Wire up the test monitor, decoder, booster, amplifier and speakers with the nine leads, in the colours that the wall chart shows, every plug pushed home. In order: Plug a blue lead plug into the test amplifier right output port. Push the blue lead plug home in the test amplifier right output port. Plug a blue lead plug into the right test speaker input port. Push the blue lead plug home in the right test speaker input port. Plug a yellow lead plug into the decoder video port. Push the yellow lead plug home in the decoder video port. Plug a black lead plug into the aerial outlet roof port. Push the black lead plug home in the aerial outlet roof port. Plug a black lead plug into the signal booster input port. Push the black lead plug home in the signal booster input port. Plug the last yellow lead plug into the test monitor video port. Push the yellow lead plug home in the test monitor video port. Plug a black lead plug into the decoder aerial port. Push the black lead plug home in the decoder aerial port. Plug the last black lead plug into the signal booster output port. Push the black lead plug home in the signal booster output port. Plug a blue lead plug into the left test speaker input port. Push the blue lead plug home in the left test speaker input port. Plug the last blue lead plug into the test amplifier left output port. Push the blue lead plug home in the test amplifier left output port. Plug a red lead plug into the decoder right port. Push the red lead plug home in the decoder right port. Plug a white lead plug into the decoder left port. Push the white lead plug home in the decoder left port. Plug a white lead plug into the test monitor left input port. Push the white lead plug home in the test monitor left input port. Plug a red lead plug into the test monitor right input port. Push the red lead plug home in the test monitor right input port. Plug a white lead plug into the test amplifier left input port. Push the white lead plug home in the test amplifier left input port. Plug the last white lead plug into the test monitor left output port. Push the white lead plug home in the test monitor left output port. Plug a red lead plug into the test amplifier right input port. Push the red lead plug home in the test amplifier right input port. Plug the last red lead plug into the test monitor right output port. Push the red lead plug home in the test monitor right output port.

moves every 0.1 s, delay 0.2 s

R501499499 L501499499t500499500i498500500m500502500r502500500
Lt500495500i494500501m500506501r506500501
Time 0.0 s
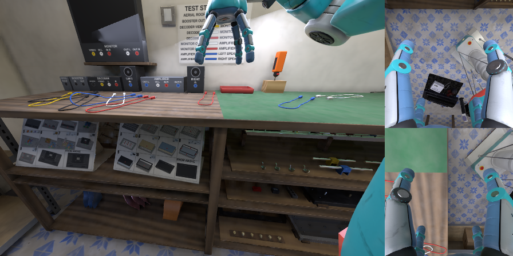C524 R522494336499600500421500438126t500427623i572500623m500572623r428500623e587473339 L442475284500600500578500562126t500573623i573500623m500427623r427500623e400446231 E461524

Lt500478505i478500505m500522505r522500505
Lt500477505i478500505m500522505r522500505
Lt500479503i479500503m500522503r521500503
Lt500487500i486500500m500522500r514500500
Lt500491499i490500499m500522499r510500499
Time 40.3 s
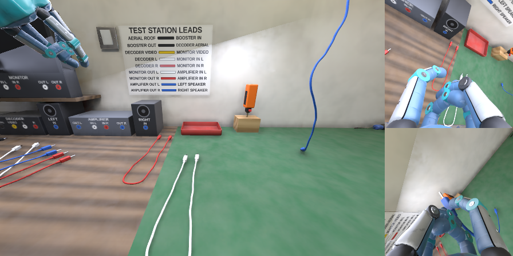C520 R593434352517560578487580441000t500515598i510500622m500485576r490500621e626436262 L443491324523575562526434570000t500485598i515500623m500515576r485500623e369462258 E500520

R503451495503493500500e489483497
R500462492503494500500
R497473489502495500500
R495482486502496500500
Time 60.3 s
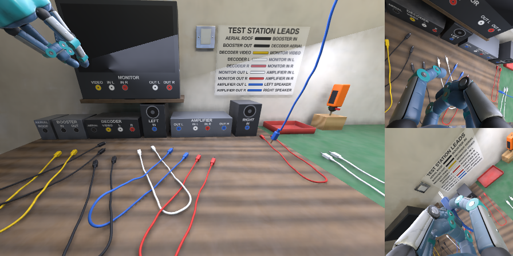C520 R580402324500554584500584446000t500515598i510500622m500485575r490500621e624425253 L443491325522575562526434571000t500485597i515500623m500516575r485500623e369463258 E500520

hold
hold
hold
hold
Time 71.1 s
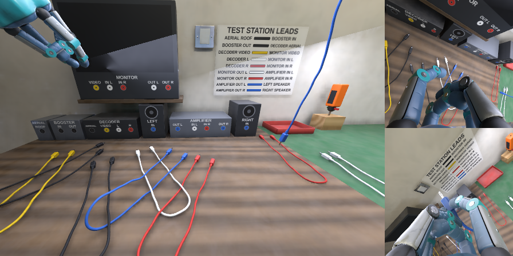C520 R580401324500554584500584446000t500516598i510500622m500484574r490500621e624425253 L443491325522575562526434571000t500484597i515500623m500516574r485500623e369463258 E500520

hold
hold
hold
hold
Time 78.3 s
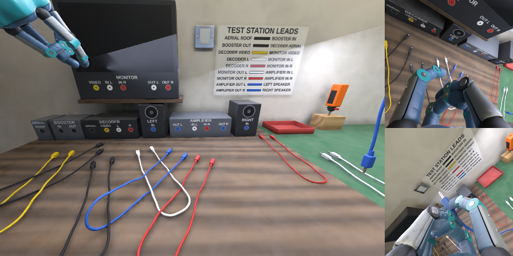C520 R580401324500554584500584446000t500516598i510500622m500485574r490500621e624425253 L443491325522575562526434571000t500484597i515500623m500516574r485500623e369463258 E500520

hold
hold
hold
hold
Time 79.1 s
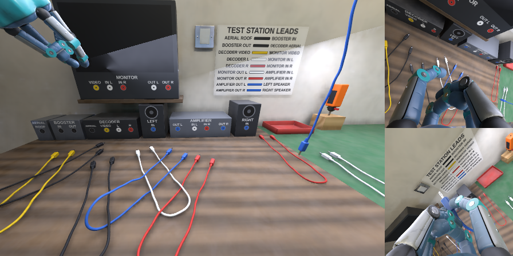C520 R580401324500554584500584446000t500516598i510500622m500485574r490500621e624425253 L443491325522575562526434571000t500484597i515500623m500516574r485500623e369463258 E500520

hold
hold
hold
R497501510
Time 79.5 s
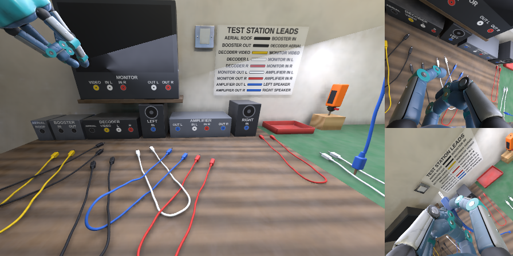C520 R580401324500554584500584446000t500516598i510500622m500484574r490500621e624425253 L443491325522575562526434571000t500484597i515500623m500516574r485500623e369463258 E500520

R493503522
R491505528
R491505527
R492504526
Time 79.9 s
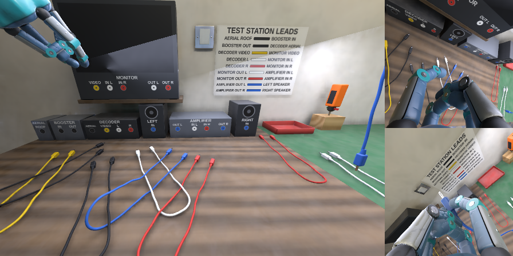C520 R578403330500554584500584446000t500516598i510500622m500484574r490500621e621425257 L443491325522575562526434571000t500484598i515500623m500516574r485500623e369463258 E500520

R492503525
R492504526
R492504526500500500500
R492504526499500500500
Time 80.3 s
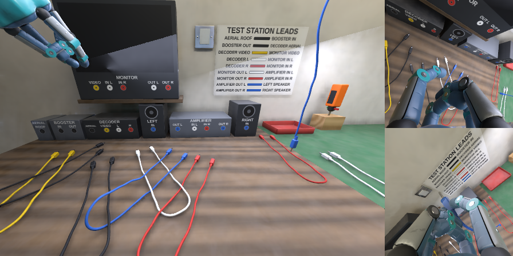C520 R575405341500554584500584446000t500516598i510500622m500485574r490500621e615425264 L443491325522575562526434571000t500484597i515500623m500516574r485500623e369463258 E500520

R492504526
R491504526499500500500
R492506525499500500500
R492511519499499500500
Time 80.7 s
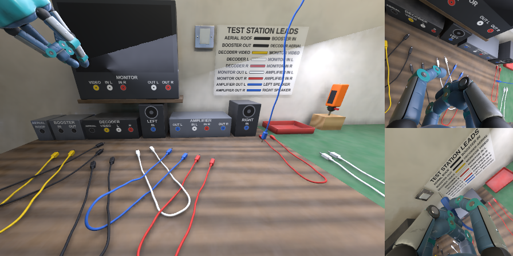C520 R571407353500556583500583444000t500516598i510500622m500484574r490500621e607425270 L443491325522575562526434571000t500484597i515500623m500516574r485500623e369463258 E500520

R493518511499499500500
R497528495499500500500
R500536479498500500500
R502539469497500500500
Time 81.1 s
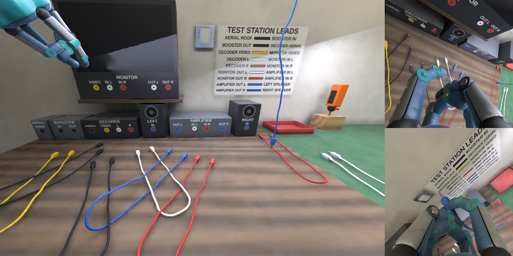C520 R568414361499558582501582442000t500516597i510500622m500485574r490500621e607429273 L443491325522575562526434571000t500484597i515500623m500516574r485500623e369463258 E500520

R501539466497499500500
R501540466497499500500e530511482
R501540466497500500500
R502540466496500500500
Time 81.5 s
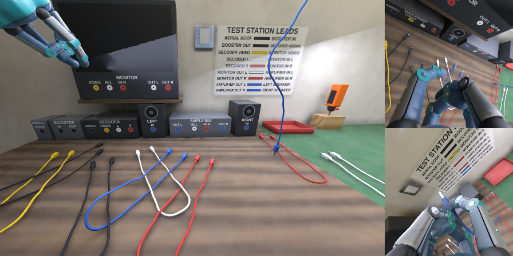C520 R568432348499560580501580440000t500516598i510500622m500485574r490500621e621435266 L443491325523575562526434571000t500484597i515500623m500516574r485500623e369462258 E500520

R502540466496499500500
R502539467497499500500
R501540467497499500500
R500540468496500500500
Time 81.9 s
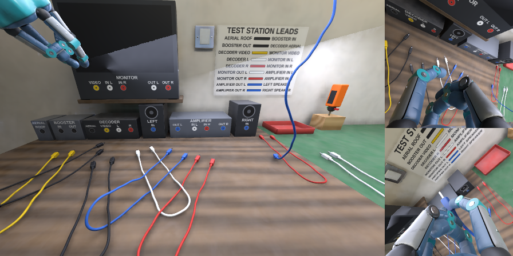C520 R569450334499563577501577437000t500516598i510500622m500484574r490500621e631440259 L443491325523575562526434571000t500484598i515500623m500516573r485500623e369463258 E500520

R499541471496500500500
R495544483497499500500e506510497
R491546497497499500500e499511509
R486544512497499500500
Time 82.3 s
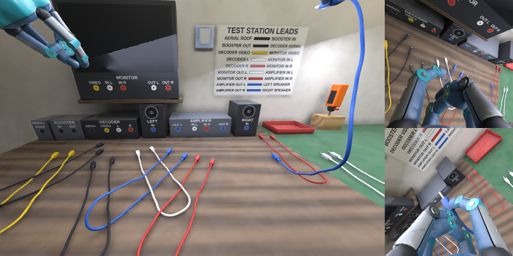C520 R569468322499566575502575434000t500516597i510500622m500485574r490500621e636445255 L443491325523575562526434571000t500484597i515500623m500516574r485500623e369463258 E500520

R483542522497500500500
R482541525497500500500
R482540525497500500500
R483540525497499500500e483520526
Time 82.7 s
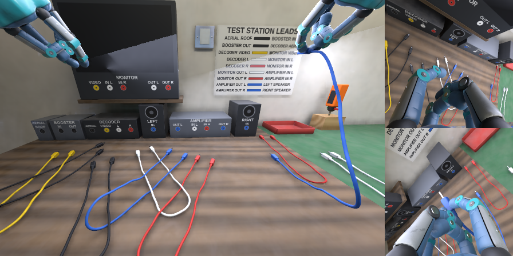C520 R563488328498570572502572430000t500516598i510500622m500484574r490500621e631452266 L443491325522575562526434571000t500484597i515500623m500516574r485500623e369463258 E500520

R482540526498499500500e481521525
R483540525498500500500e479522524
R482540525498500500500
R482539525498499500500
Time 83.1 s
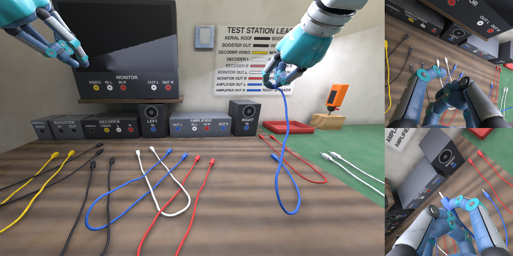C520 R555506340498573569503569427000t500516598i510500622m500484574r490500621e622461278 L443491325522575562526434571000t500484597i515500623m500516574r485500623e369462258 E500520

R483540525497499500500
R483540525
R482540525498500500500e474524515
R483539525e473523513
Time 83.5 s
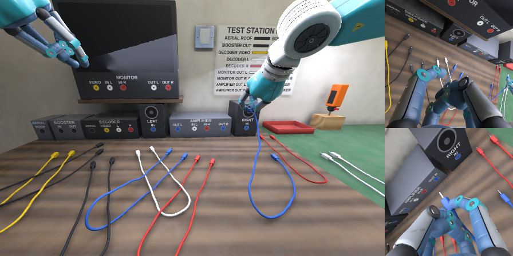C520 R548524351498576565503565424000t500516598i510500622m500485574r490500621e612473286 L443491325522575562526434571000t500484597i515500623m500516574r485500623e369463258 E500520

R484537525e471524512
R488532523
R492525521
R496517517
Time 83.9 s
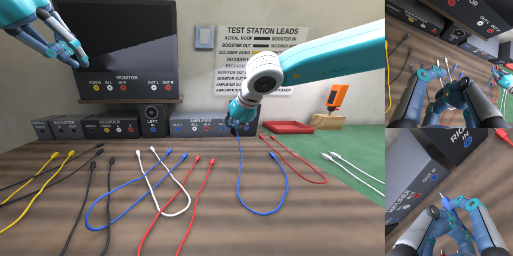C520 R541541363498577564503564423000t500516598i510500622m500484574r490500621e600482291 L443491324522575562526434571000t500484598i515500623m500516573r485500623e369463258 E500520

R499511512
R500505506
hold
hold
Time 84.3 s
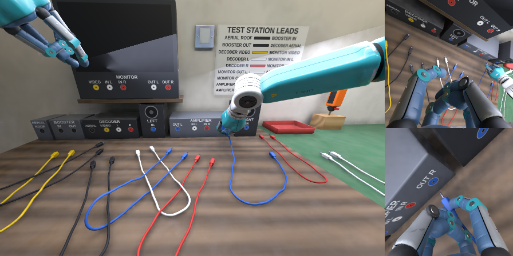C520 R539548370498577564503564423000t500516598i510500622m500484574r490500621e595487292 L443491325522575562526434571000t500484597i515500623m500516574r485500623e369462258 E500520

hold
hold
R501497502
R501495503501501500500
R500495504
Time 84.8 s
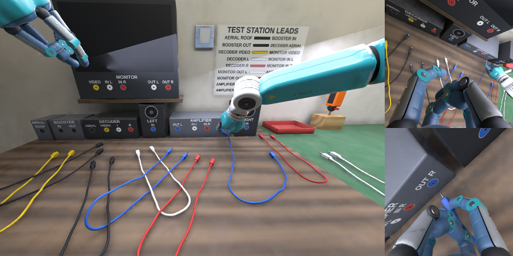C520 R539548370498577564503564423000t500516598i510500622m500485574r490500621e595487292 L443491325522575562526434571000t500484598i515500623m500516573r485500623e369462258 E500520

R500496504501501500500
R500496504501501500500
R500495503502501500500
R500496504501501500500
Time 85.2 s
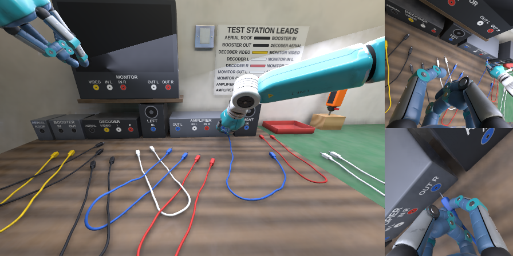C520 R539547372499576565502565424000t500516598i510500622m500484574r490500621e594486293 L443491325522575562526434571000t500484597i515500623m500516574r485500623e369462258 E500520

R500498505
R500499505
R500499504
R500498504
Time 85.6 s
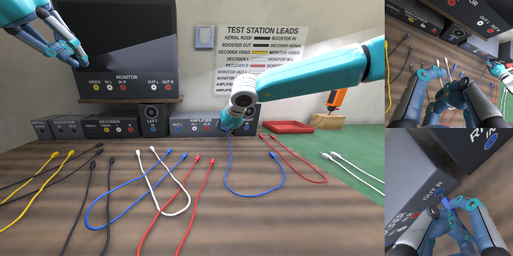C520 R539546374499575566501566425000t500516597i510500622m500485574r490500621e592487293 L443491325522575562526434571000t500484598i515500623m500516574r485500623e369462258 E500520

R500498505
R500498507
R500498508
R500499505
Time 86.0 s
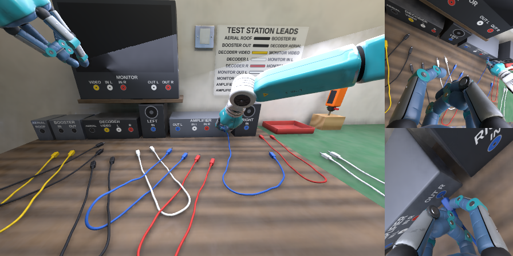C519 R539546376499575566501566425000t500516598i510500621m500484574r491500620e591487293 L443491325522575562526434571000t500484598i515500623m500516573r485500623e369462258 E500520

hold
R501499501
R501499499
hold
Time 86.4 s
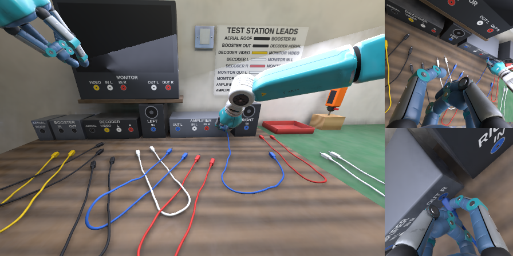C519 R539546377499575566501566425000t500516597i510500621m500485574r491500620e591487294 L443491325522575562526434571000t500484597i515500623m500516574r485500623e369462258 E500520

hold
R500499500
hold
Ri499500498r502500497
Ri509500499r491500499
hold
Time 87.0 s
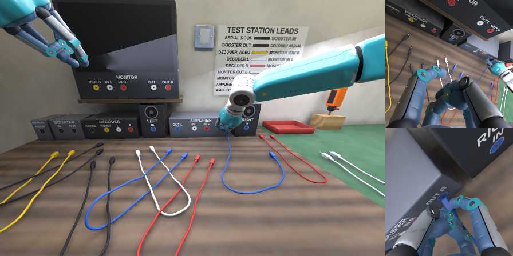C520 R539546376499575566501566425000t500516598i511500621m500484574r490500620e591487293 L443491325522575562526434571000t500484598i515500623m500516573r485500623e369462258 E500520

Ri509500499r491500499
Ri502500502r495500502
Ri498500502r500500503
Ri496500502r505500502
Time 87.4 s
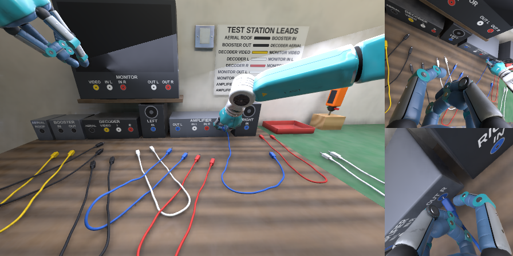C520 R539546376499575566501566425000t500516598i520500620m500484574r481500619e591487293 L443491325522575562526434571000t500484597i515500623m500516574r485500623e369462258 E500520

Ri496500501r504500502
hold
hold
hold
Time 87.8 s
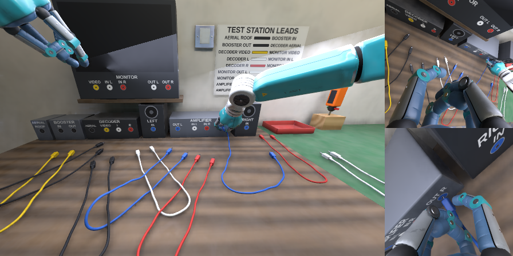C520 R539546376499575566501566425000t500516598i515500623m500484574r484500623e591487293 L443491325522575562526434571000t500484598i515500623m500516573r485500623e369462258 E500520

R501499493500499500500
R501500488499498500500
R502501488499497500500
R501501491499498500500
hold
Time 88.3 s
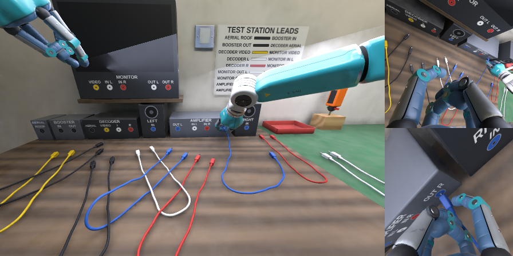C520 R539547373498576565503565424000t500516598i515500623m500484574r484500623e594487293 L443491325522575562526434571000t500484597i515500623m500516574r485500623e369462258 E500520

R500499498
hold
hold
Ri485500494r514500495
Ri483500490r517500491
